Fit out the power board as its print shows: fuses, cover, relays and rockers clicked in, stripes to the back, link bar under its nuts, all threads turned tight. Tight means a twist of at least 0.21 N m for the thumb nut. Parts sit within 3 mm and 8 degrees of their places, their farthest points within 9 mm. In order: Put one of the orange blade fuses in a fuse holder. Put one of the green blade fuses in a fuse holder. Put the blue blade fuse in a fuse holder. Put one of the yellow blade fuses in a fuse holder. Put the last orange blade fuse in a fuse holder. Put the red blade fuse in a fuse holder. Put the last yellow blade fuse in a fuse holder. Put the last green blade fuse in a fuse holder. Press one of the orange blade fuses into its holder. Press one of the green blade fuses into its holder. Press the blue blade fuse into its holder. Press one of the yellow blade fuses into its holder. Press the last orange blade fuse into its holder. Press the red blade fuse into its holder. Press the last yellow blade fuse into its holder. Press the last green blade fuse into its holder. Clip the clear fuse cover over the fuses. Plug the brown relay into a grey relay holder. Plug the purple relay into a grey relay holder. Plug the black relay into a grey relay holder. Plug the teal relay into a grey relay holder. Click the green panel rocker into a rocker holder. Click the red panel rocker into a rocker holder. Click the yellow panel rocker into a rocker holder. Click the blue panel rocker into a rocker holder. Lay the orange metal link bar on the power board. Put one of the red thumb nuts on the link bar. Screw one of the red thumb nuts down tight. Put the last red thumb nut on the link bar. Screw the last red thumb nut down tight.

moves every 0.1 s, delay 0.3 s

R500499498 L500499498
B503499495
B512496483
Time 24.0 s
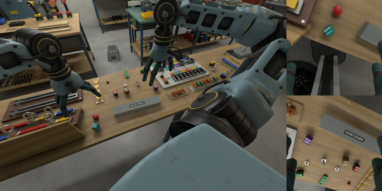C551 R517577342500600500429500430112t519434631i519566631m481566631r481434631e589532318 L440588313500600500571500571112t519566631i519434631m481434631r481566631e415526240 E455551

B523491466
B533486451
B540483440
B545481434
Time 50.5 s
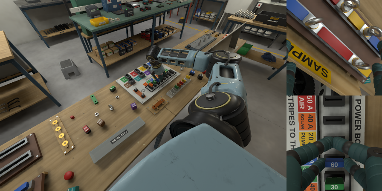C551 R530628395526593526569501428000t519493627i519504626m481519631r481481631e575562335 L380592212500600500504500600112t519566631i519434631m481434631r481566631e408558144 E455551

R501502500500500500500t500509496i500488493m500472488r500527488
R501500499t500522488i500469479m500458475r500541475
Rt500517491i500475485m500463480r500536480
R501499500t500501499i500497498m500478491r500521491
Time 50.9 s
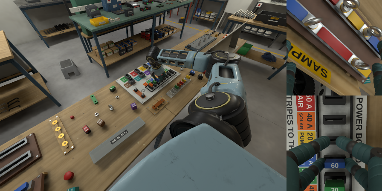C551 R530629394526593525569500428009t519486630i519512629m481521631r481481631e574563334 L380592211500600500504500600112t519566631i519434631m481434631r481566631e408558143 E455551

R501498499t500489504i500514505m500494499r500505499
Rt500486504i500518506m500499500r500501500
Rt500489504m500498500
Ri500508502m500497499
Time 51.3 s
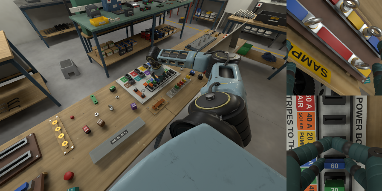C551 R530629394526593525569500428000t519493627i519503625m481520631r481481631e574563334 L380592211500600500504500600112t519566631i519434631m481434631r481566631e408558143 E455551

Rt500499500i500502501m500496499r500503499
Rt500497500i500504501m500499499r500500499
Rt500486500i500515501m500512499r500487499
R500498499t500476500i500524500m500526498r500473498
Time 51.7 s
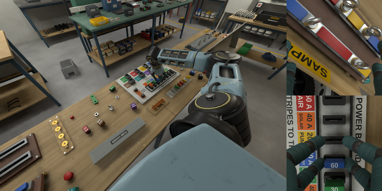C551 R530629394526593526569500428024t519480631i519520630m481521632r481479632e575562334 L380592211500600500504500600112t519566631i519434631m481434631r481566631e408558143 E455551

R500490499r500476499
R500480499t500490499m500514499r500487499
R506471499m500504500r500497500
R515467499i500502500
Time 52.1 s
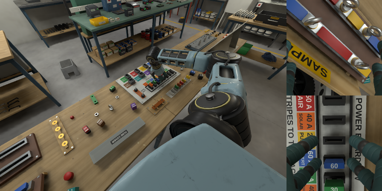C551 R530629394526593526569500428058t519462632i519536632m481536631r481463631e575562334 L380592211500600500504500600112t519566631i519434631m481434631r481566631e408558143 E455551

R533474500
R550485501
R567495501
R577499501
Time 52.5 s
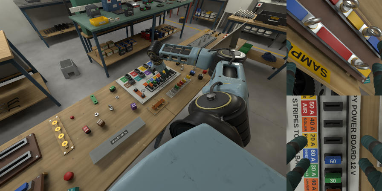C551 R532620394526593526569500428071t519457631i519544631m481545631r481456631e577559333 L381592211500600500504500600112t519566631i519434631m481434631r481566631e408558143 E455551

R578500501
R573502501501501499500e521478474
R557510500
R539521500
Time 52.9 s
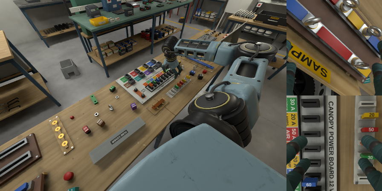C551 R556617395526593526569500428071t519457631i519544631m481544631r481456631e590546322 L380592211500600500504500600112t519566631i519434631m481434631r481566631e408558143 E455551

R522523500
R510517500
R502508499
hold
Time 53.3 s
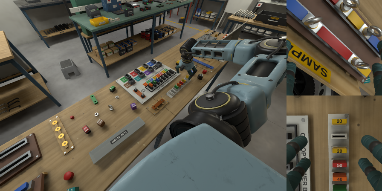C551 R574621395527593526569501428071t519457631i519544631m481544631r481456631e593543318 L380592212500600500504500600112t519566631i519434631m481434631r481566631e408558144 E455551

R500500498
hold
hold
R500504500t500503500i500497500m500497500r500503500
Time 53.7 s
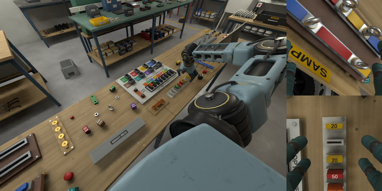C551 R576625395527593526569500427071t519457631i519544631m481544631r481456631e593544318 L380592211500600500504500600112t519566631i519434631m481434631r481566631e408558143 E455551

R500510500t500513500i500488500m500487500r500512500
R500513499500499500500i500488500r500512500
R501513499t500512500i500488500m500488500r500512500
R500509499t500512500i500488500m500488500r500512500
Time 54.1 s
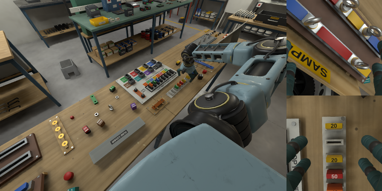C551 R576626395527593526569500427068t519458631i519543631m481543631r481457631e593544318 L380592211500600500504500600112t519566631i519434631m481434631r481566631e408558143 E455551

Rt500512500i500488500m500488500r500512500
Rt500507500i500488500m500488500r500512500
R501497499t500505500i500495500m500495500r500505500
R501488499i500495500m500495500r500505500
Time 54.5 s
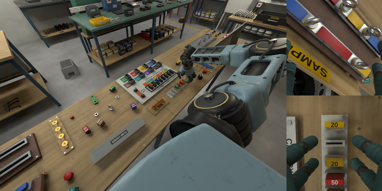C551 R577630395527593526569500428041t519473631i519530631m481530631r481470631e592545319 L380592211500600500504500600112t519566631i519434631m481434631r481566631e408558143 E455551

R499477499t500506498i500490496m500489496r500511496
R494466499t500514494i500477490m500476490r500525490
R486461501t500519491i500471484m500468483r500533483
R470470503t500512494i500481490m500471486r500529486
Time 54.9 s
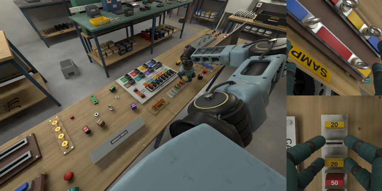C551 R577630395527593526569500428022t519481631i519520631m481521631r481478632e592545319 L380592211500600500504500600112t519566631i519434631m481434631r481566631e408558143 E455551

R453484505t500490504i500514506m500498500r500502500
R437495506t500489505i500515507m500498501
R430499507m500497501r500503500
R431502507m500495500r500505500
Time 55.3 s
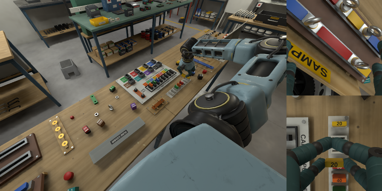C551 R569617396527593526569500428000t519492626i519503625m481519631r481480631e591545320 L380592212500600500504500600112t519566631i519434631m481434631r481566631e408558144 E455551

R439506506t500500501i500502501r500506499
R456514503500500500500m500494499
R472519501t500501500m500493498r500507498
R487515500
